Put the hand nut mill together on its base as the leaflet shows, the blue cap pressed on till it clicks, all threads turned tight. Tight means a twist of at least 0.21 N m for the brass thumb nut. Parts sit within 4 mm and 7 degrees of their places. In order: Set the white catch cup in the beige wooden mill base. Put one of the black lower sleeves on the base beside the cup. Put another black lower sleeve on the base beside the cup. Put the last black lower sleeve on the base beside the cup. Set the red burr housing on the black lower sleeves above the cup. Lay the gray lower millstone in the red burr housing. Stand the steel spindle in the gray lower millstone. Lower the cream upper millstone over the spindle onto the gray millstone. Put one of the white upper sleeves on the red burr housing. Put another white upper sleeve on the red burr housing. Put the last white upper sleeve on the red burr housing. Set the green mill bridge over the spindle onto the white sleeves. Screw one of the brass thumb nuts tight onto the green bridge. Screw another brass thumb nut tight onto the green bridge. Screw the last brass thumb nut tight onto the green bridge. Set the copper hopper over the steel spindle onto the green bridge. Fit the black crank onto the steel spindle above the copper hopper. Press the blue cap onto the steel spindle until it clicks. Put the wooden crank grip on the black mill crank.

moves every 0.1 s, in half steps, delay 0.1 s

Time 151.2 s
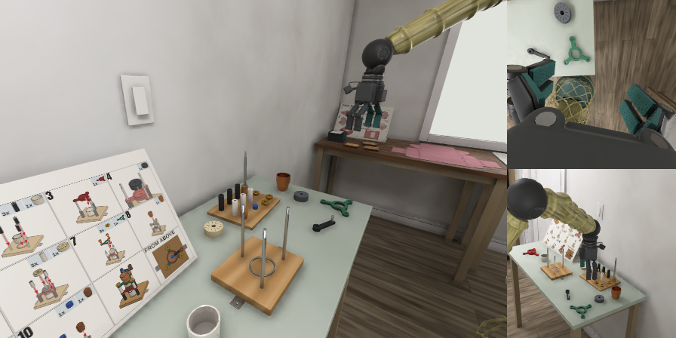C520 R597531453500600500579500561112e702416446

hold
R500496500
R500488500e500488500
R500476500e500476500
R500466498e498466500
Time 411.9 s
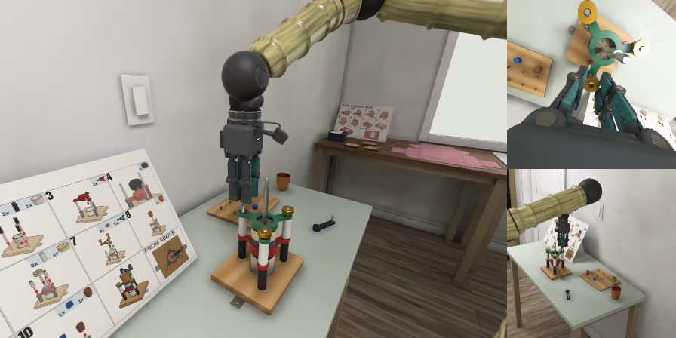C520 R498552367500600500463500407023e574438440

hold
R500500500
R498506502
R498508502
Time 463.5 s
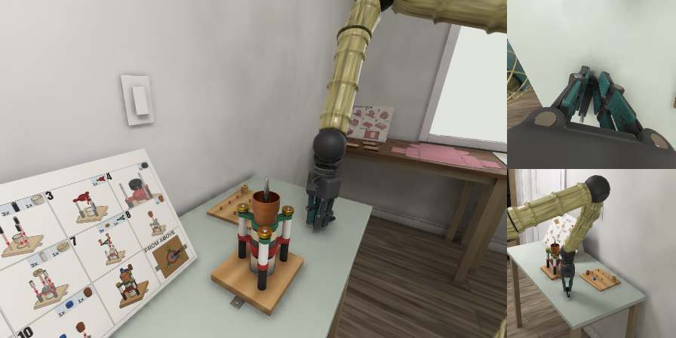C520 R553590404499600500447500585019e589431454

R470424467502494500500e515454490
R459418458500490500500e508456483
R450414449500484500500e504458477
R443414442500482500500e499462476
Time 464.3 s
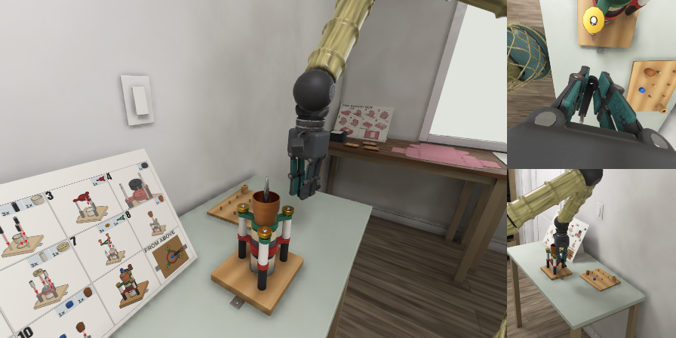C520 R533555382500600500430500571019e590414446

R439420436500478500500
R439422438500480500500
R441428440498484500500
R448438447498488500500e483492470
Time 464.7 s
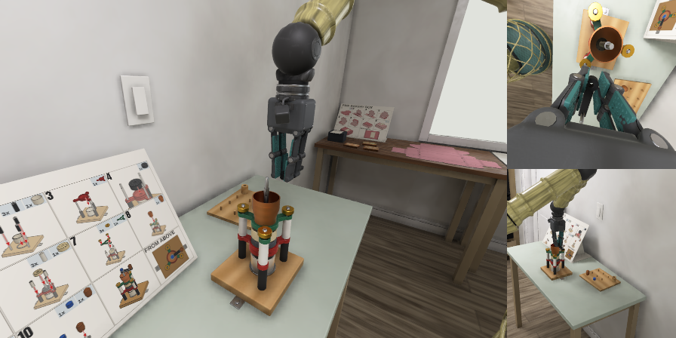C520 R519538369500600501419500559019e587409438

R459454458500492502500e483496476
R468472467500496502500
R482496478
R491512489
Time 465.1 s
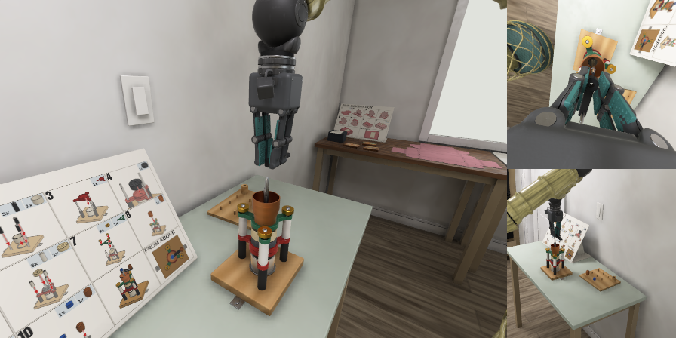C520 R510529360500600501416500555019e583407431

R498512496
R500504500
hold
hold
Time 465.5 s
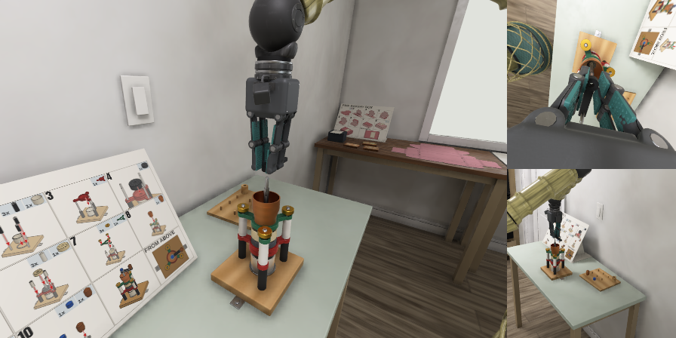C520 R510531359500600500416500555019e582408430

hold
R500504498502500498500
R500508498504502498500
R500510498504502498500
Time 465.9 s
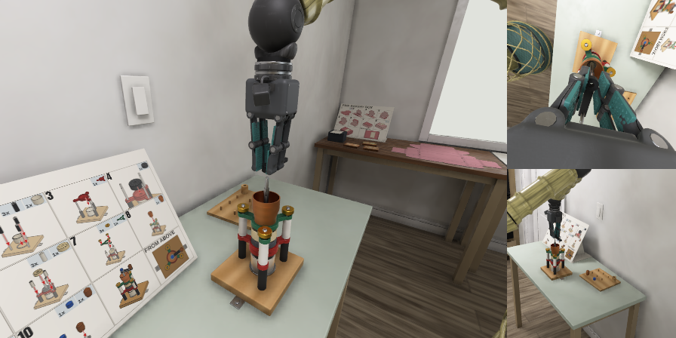C520 R510532359501600501416500555019e581409429

R500510496504502498500
R500510498
R500510500
R502512500
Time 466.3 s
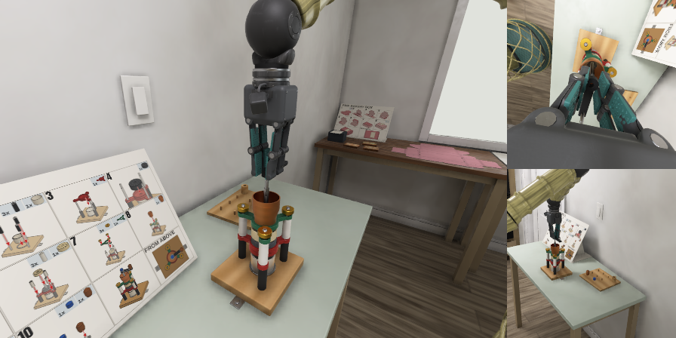C520 R510534359502600503417500556019e579409427

R502512500
R500510498
R500510498
R500510500
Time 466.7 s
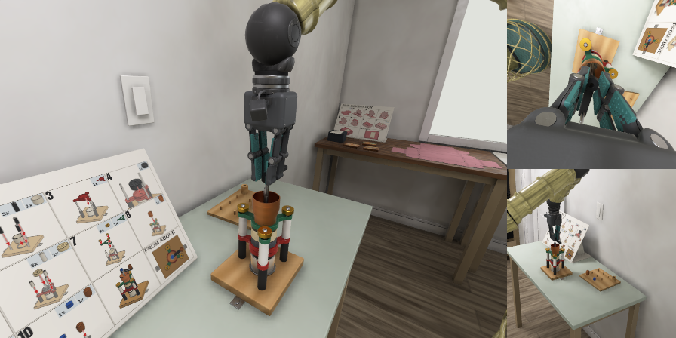C520 R510537359502600503417500556019e578410426

R500510500
R500510500
R502510498
R502510498
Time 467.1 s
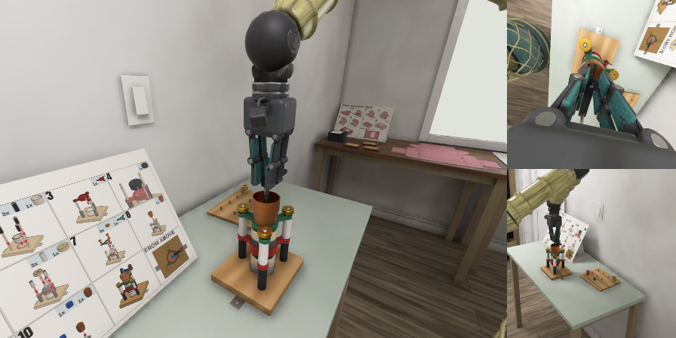C520 R510539359502600503417500556019e577411426

R500510500e496510502
R500506500
hold
hold
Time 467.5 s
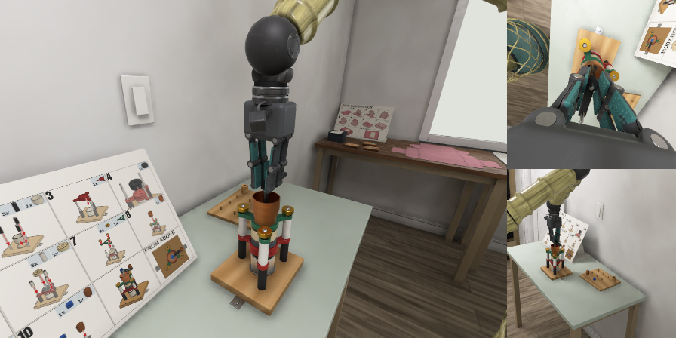C520 R510541359502600503417500556019e577412426

hold
R502502500502500500514
hold
hold
R500500498
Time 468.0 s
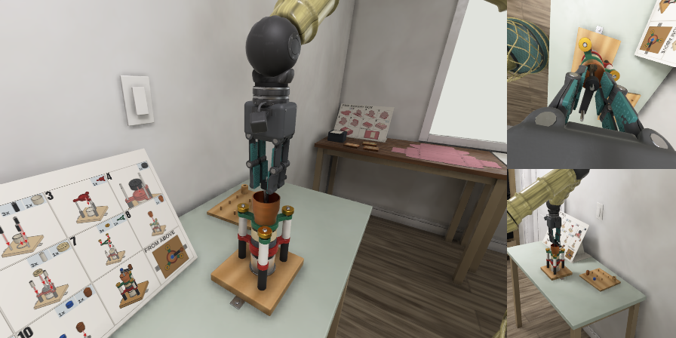C520 R510541359502600504417499556033e577412425

R500490500
R500472504
R499458510
R500452520500502500500e525486526
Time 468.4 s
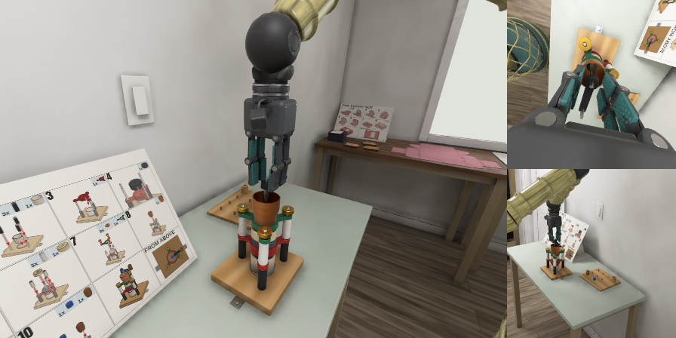C520 R510538359502600504417499556033e578411426

R499458532500504500500e528490533
R497470545498506500500
R496480557500508500500
R497488567500510498500
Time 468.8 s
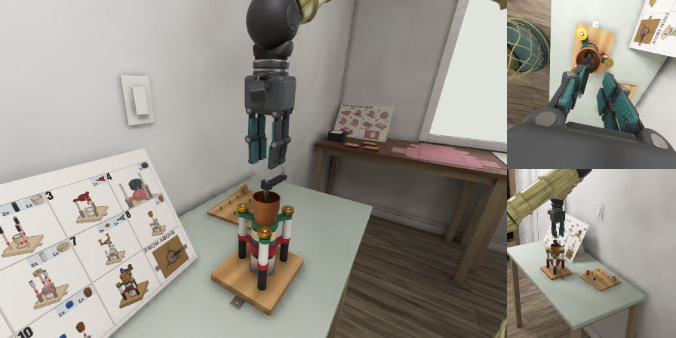C520 R509530366501600503419499558033e584408432

R496496575500514500500e529508545
R495504587500518500500
R498514595500522500500
R496520597500524502500e531518547
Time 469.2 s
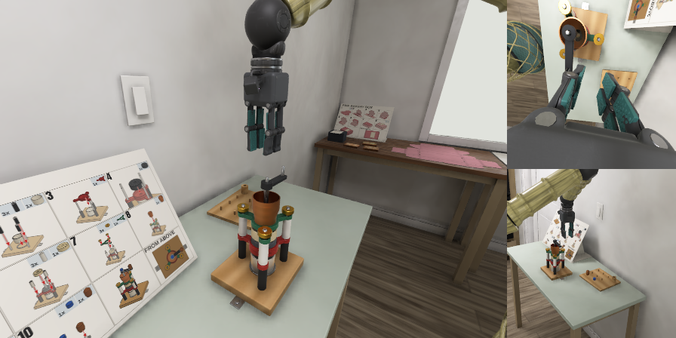C520 R508529383502600503425500566033e590409442

R495524589500522502500
R496526579500520500500
R497528567500520500500
R497534563500520502500e511524527
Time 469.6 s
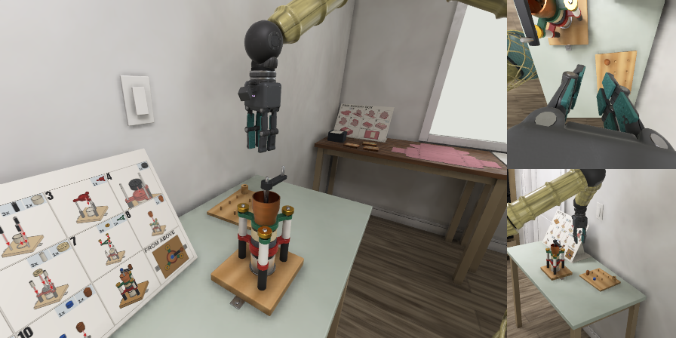C520 R507534403502600501438500578033e596413451

R498542559500520502500
R498550557500518500500
R495554551500518502500
R498560542500518502500
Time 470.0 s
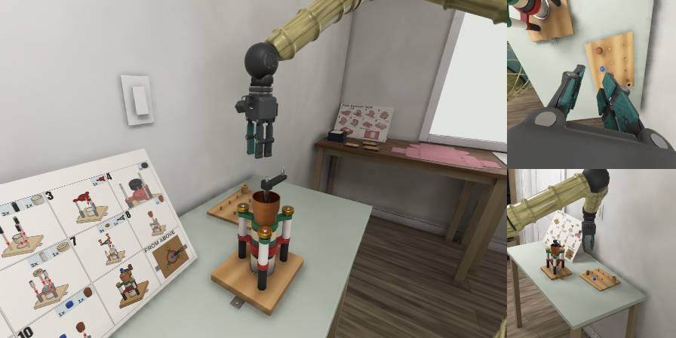C520 R506543416502600500450500587033e597419456

R500566534500518502500e489536509
R499570530500516502500e485538506
R499576526500516502500e480540502
R498578518500514502500e475540497
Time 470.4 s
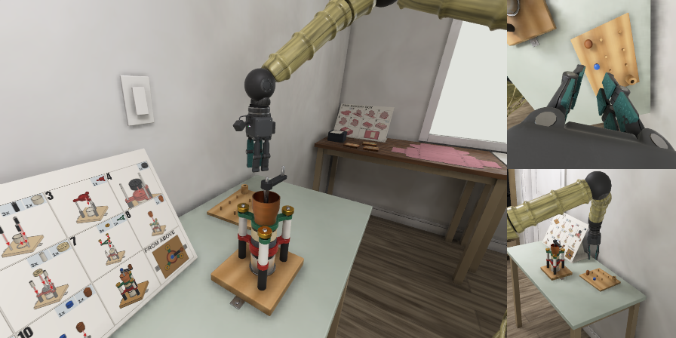C520 R506558425501600500462500592033e594426458

R501580512500512500500e473540493
R501578508500508500500e473540491
R500566504500504502500e477536492
R500550502e483528494
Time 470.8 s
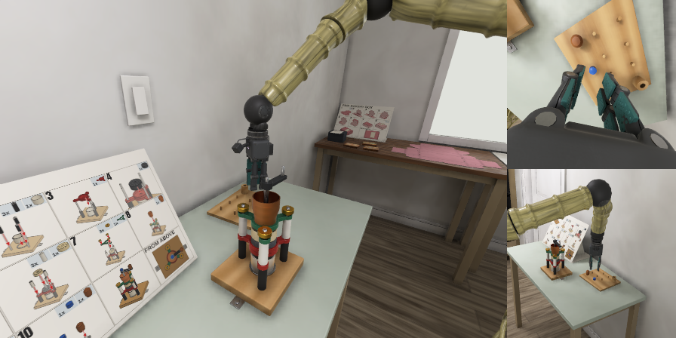C520 R506575428501600500470501596033e588436456

R500528500e490518497
R502510498
hold
hold
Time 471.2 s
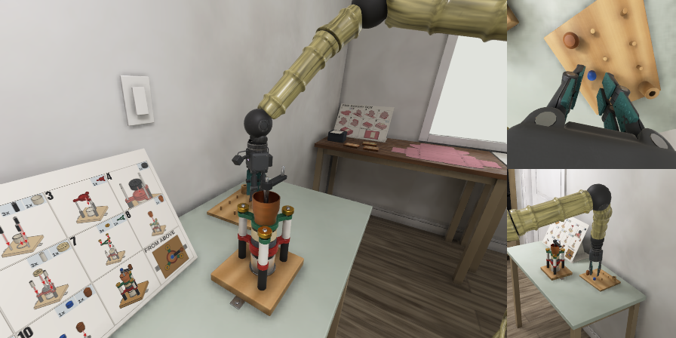C520 R506583429500600500471500596033e586440455

hold
R500512500
R500526500
R500536500
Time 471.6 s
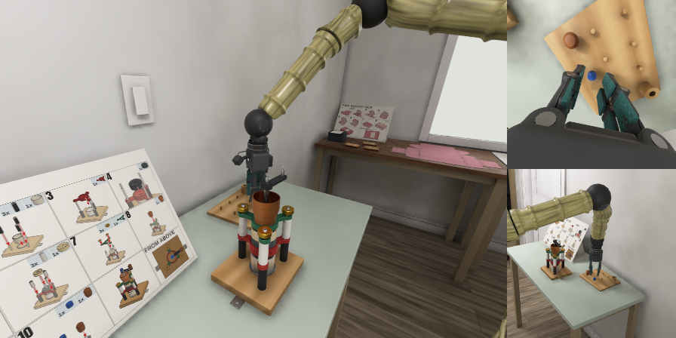C520 R506584429500600500471500596033e586441455

R500536500
R502532500
R502524498e494520499
R500512498
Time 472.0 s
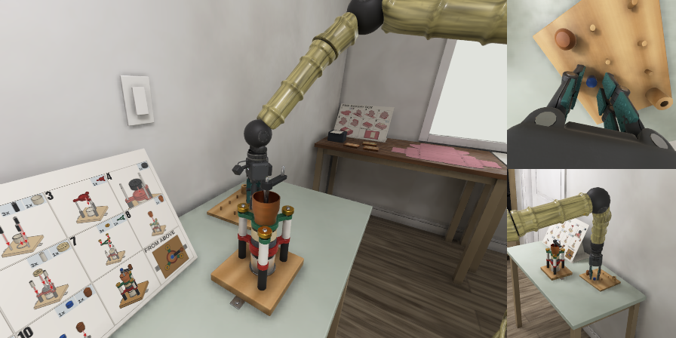C520 R506592429500600500471500596033e583445454

hold
hold
R500498498500500500475
hold
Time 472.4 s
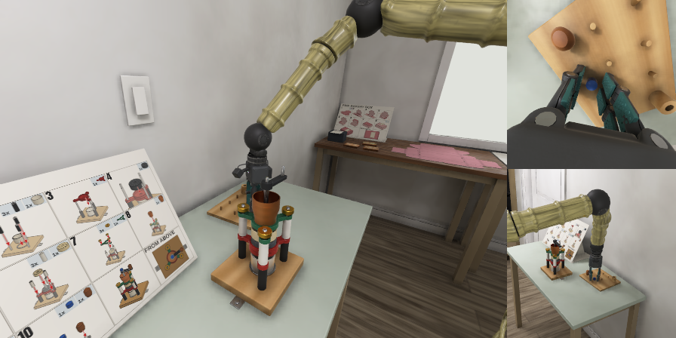C520 R506593429500600500471500596033e582447454

hold
hold
hold
hold
R502480500
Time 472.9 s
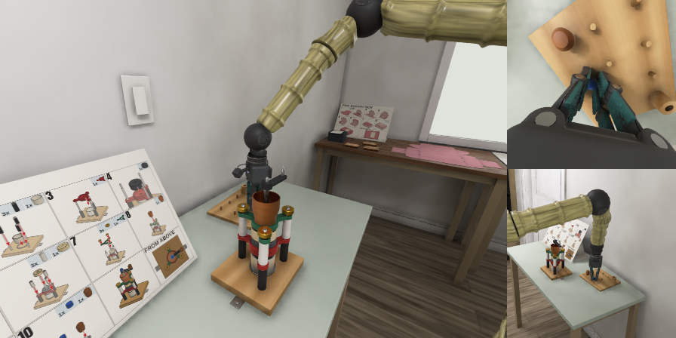C520 R506593429500600500471500596015e582447454

R502458498
R501434494
R501420492e525452509
R501412486500502500500e527450509
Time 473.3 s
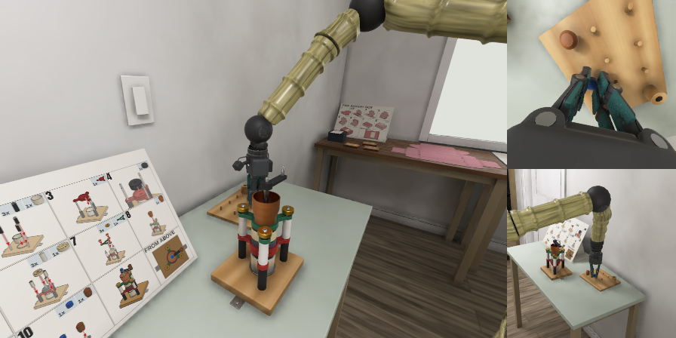C520 R506585428500600500471500596015e585441455

R502412482e525450503
R501418476502502498500e520452498
R501424470
R500428466500502498500
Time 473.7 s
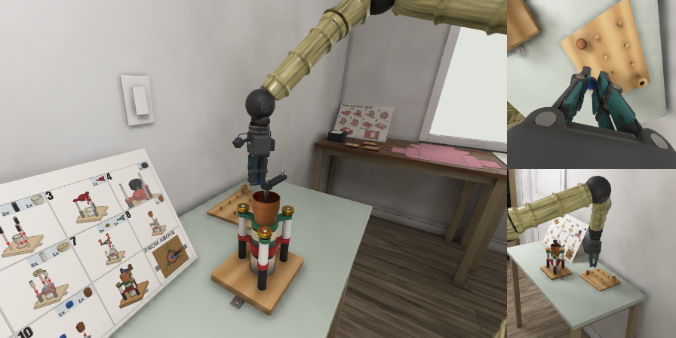C520 R506567425500600500472500596015e591430456

R502434462
R503438455500502500500e509464489
R503440449
R502444443500502500500
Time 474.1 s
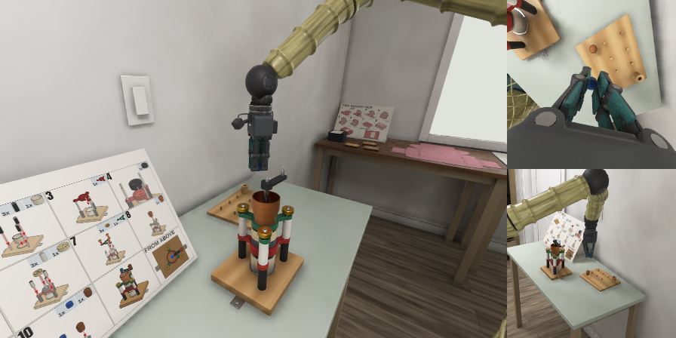C520 R506552416500600500474500596015e594420454

R503450437
R505454431500502498500e493470471
R504458427500504498500e491472469
R503460415e486470459
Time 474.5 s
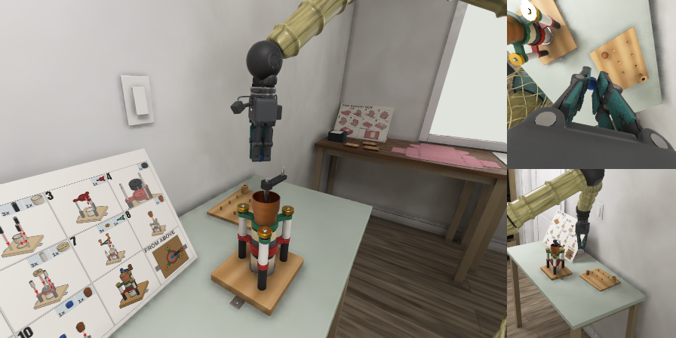C520 R507541403500600501475499597015e593412448

R504460403500502500500e483466452
R504458391500504500500e480464444
R506458387e480464440
R507468395e478472442
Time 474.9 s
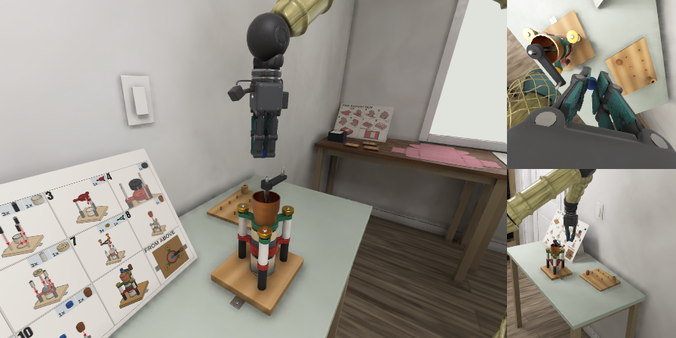C520 R508532383500600501478499598015e589404437

R504478409498502500500
R505494429
R503508449
R501520472
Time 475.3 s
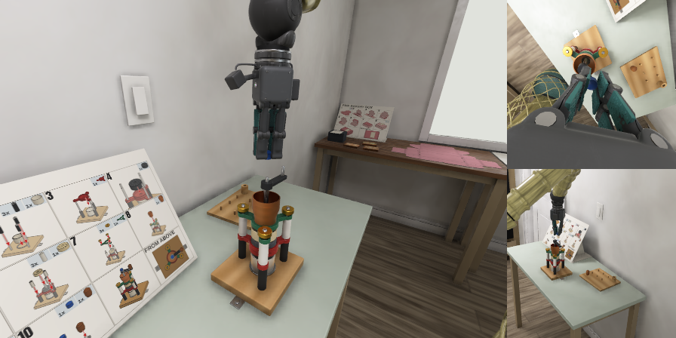C520 R510527363500600501479499598015e585399424

R501526488
R502518498
hold
hold
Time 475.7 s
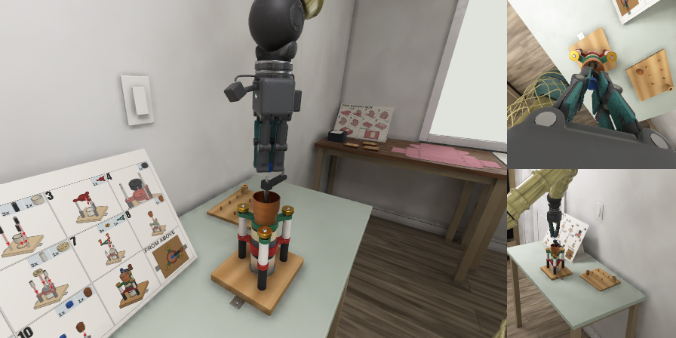C520 R510531359500600500479500598015e582400421

hold
R500500500
R498504500e496508504
R498508502
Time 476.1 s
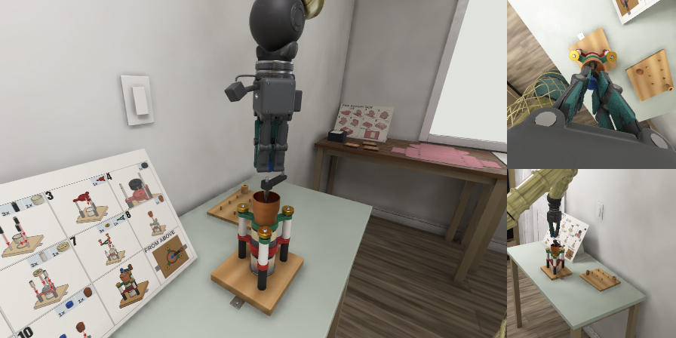C520 R510531359500600500479500598015e582400421

R500510502
R500508500
R502508498
R502510498
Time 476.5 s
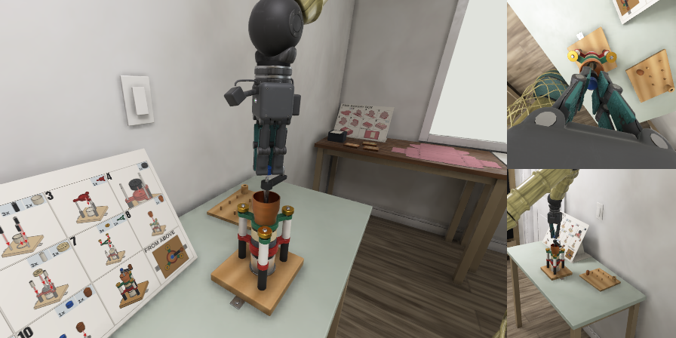C520 R510533359500600500479500598015e581402421

R500510500
R500508500
R500508500
R500508498
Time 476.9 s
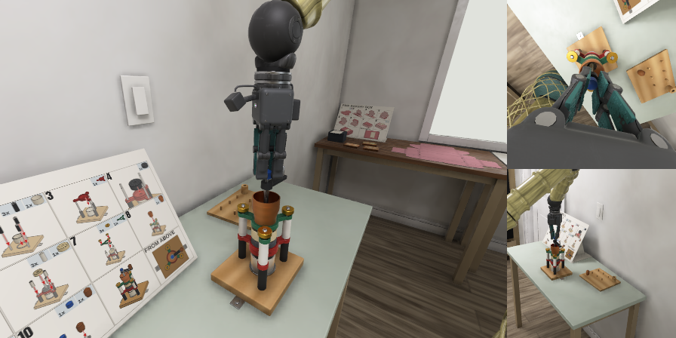C520 R510535359500600500479500598015e580403421

R500504498
hold
hold
R500504500
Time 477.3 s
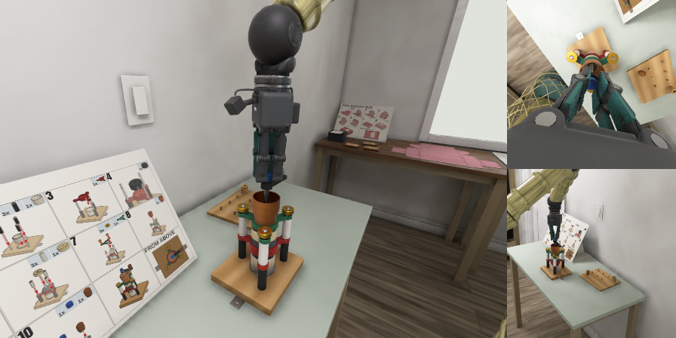C520 R510536359500600500479500598015e580403420

R500510500
R500512500
R502514500
R500518500
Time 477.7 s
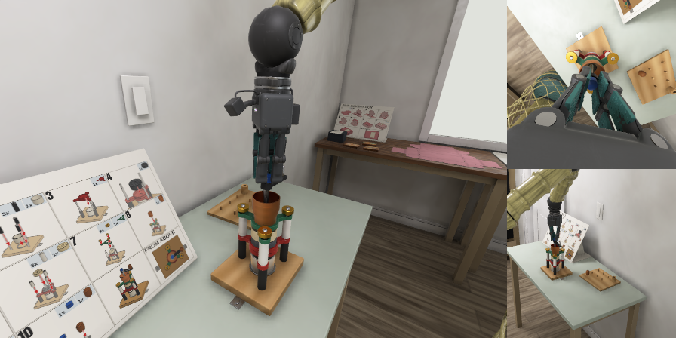C520 R510537359500600500479500598015e579403420

R500522500
hold
R502522500
hold
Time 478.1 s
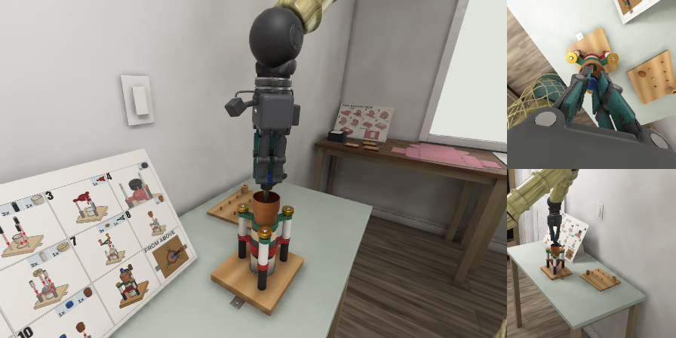C520 R510537359499600500479500598015e579403420

hold
R500514500
R500508500e498508504
R502500500e501504506
R502496500
R502494500
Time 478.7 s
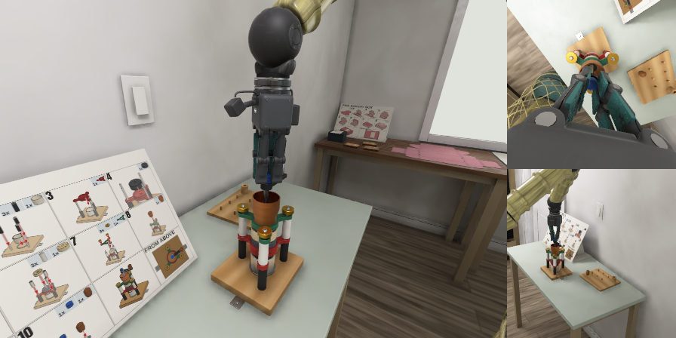C520 R510537359500600500479500598015e580404420

hold
hold
hold
R500500500
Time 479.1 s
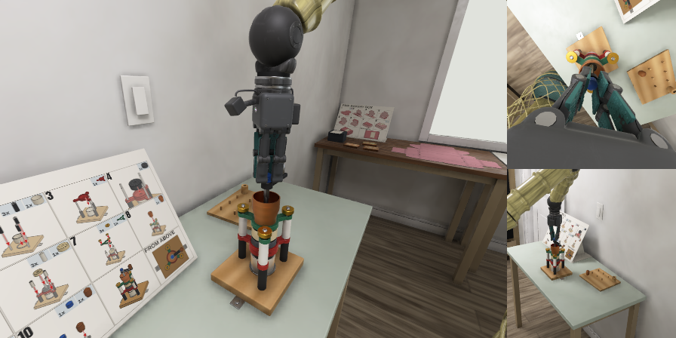C520 R510537359500600500479500598015e580403421

R500502500500500500513
hold
hold
hold
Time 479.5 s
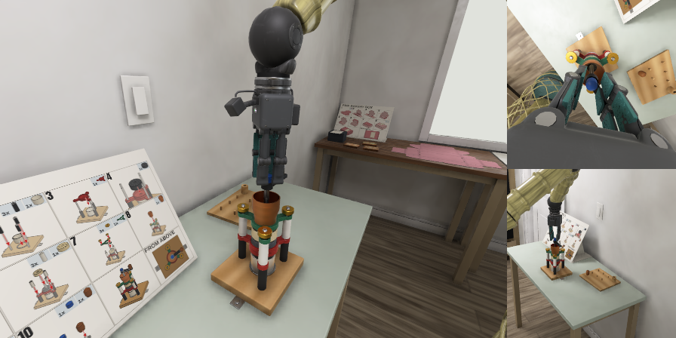C520 R510537359500600500479500598028e580403421

R500498500
R498484504
R497468510
R497466525500502500500
R492476539500504500500e519498528
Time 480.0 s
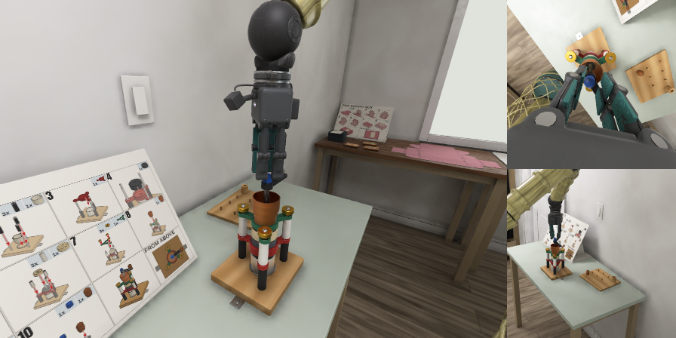C520 R509534360500600500479500598028e581402422

R486490558500510500500e518506534
R482502572500518500504e516512537
R481516586500526498500e512516537
R480528595502532498503e508520533
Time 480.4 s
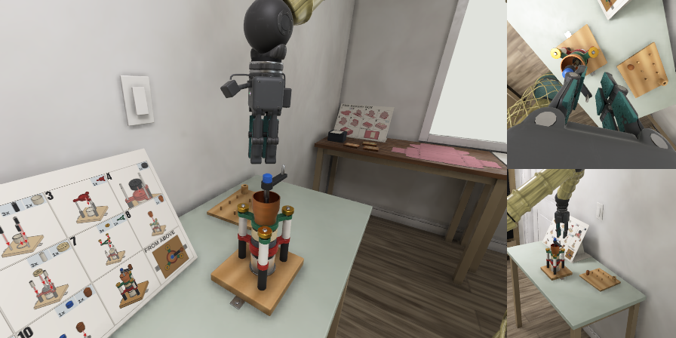C520 R506531372500600500487500599031e585403429

R478532591502536500500e505522528
R480536581500536500503
R485540570500534500500
R486542562502532502500
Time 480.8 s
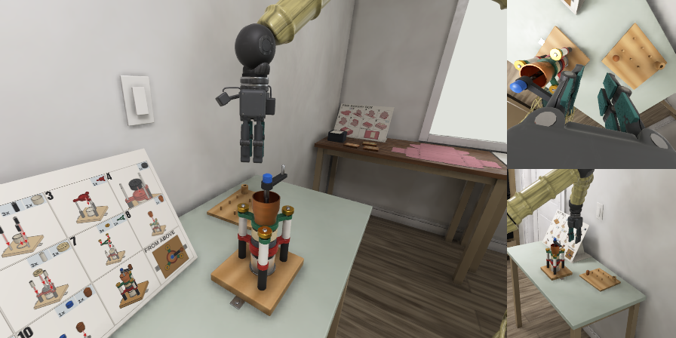C520 R502538392501600500513500599037e587408436

R488548554502532502500e489526509
R489554547500530500500
R491564543500528500500
R492566535500528502500
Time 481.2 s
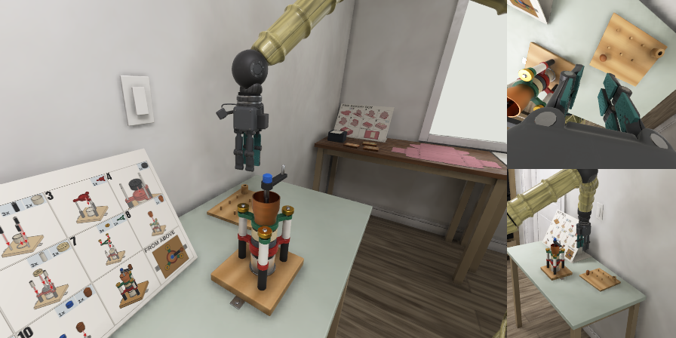C520 R499549405501600500536500593037e584414438

R495572525500526502500
R496576519502522500500e471544493
R498578514502518500500
R497574510500512500500
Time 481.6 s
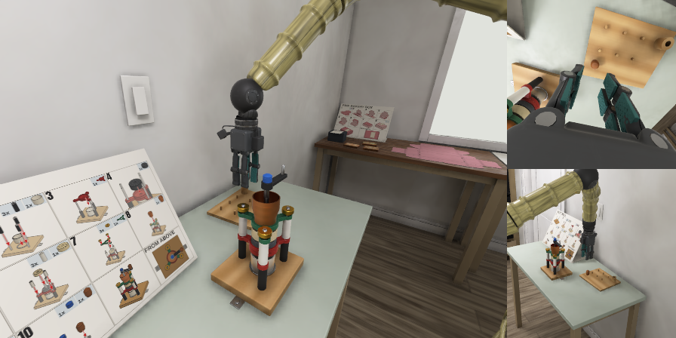C520 R497565411501600500554500584037e578423437

R498558504
R500538500500502502500
R502518498
R502504498
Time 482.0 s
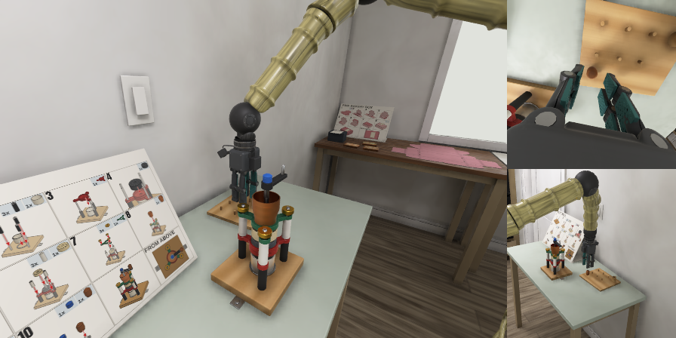C520 R497578413501600500559500581037e573431435

hold
hold
R498514500
R498528502e492526503
